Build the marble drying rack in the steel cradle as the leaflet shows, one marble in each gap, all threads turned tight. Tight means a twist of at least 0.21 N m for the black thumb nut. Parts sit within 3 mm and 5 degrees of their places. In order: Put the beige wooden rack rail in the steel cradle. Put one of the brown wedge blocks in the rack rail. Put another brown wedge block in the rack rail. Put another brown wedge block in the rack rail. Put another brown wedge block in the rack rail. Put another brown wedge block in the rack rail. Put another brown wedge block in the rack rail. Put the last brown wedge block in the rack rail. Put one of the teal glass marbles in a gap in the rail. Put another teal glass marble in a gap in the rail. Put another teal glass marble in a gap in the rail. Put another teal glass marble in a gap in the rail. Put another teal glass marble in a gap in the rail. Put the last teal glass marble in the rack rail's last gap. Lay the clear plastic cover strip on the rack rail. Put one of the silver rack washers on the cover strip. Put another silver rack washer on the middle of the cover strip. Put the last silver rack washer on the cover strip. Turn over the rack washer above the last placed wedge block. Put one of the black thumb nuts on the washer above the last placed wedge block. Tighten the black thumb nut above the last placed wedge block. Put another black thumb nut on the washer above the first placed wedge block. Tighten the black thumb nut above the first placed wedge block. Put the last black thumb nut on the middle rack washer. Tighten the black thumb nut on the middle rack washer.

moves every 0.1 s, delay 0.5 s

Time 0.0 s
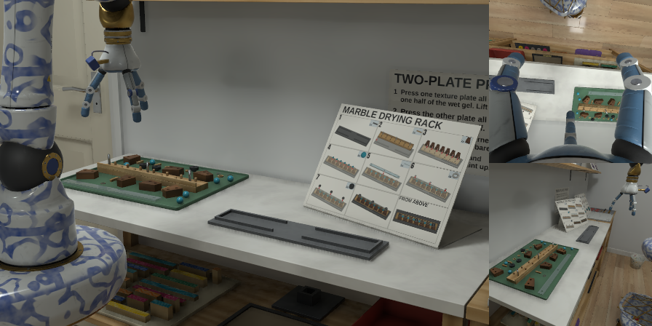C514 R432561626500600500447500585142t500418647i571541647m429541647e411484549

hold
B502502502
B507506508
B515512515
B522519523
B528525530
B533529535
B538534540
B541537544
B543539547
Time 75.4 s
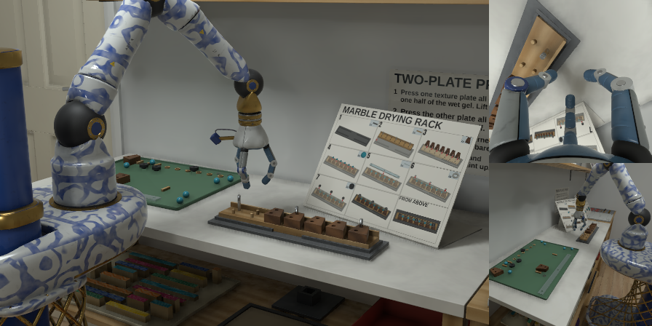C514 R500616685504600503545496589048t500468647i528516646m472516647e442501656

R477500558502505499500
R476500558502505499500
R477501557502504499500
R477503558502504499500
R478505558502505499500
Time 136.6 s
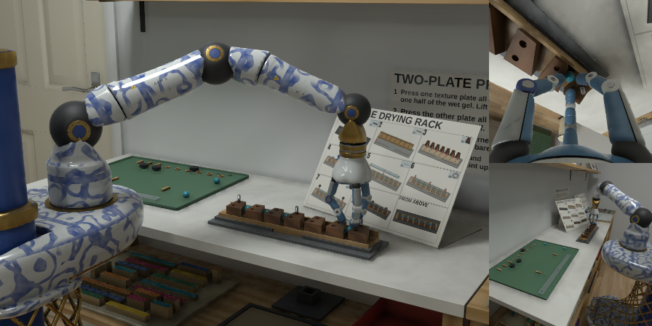C514 R560623620501600499592499460022t500481646i516509646m483510647e483537636

R468496549
R464499555499501501500e470479538
R463499555e469483536
R463500555500501501500e469485532
R463500555
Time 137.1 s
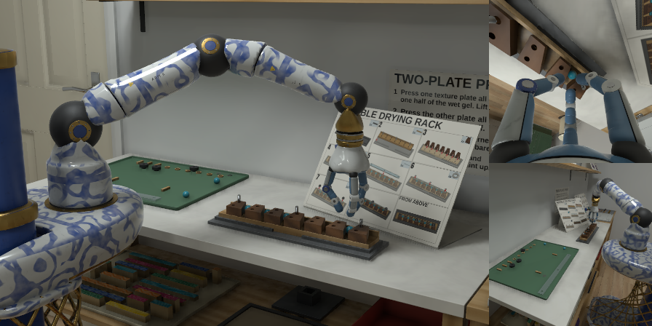C514 R556617627501600500592499460022t500481646i516509646m483510647e479530641

R463500556500501501500
R463500556
R463499556500501501500
R463500555500501501500
R463500554500501501500
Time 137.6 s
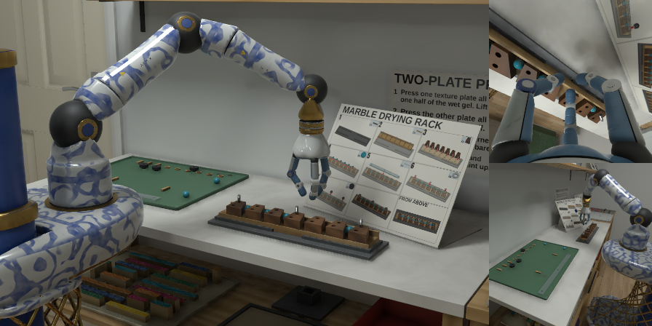C514 R536617656502600499591498459022t500481646i516509646m483510647e461520659

R463500555e471503520
R464499555500501500500e472505520
R464500555500502501500e474506518
R464500555e476508517
R464502555501501500500
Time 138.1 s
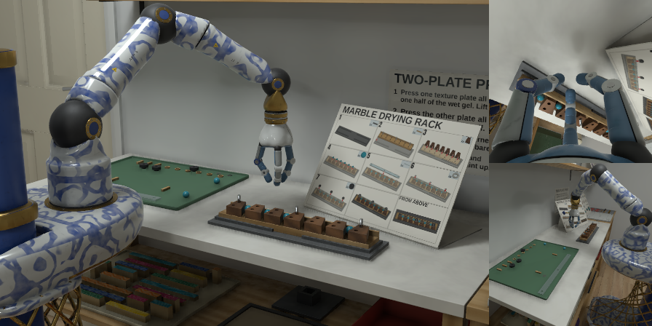C514 R516617686501600499590499457022t500481646i516509646m483510647e445516670

R463504555501501500500
R464511553
R467519550501501501500
R473521542
R480519531
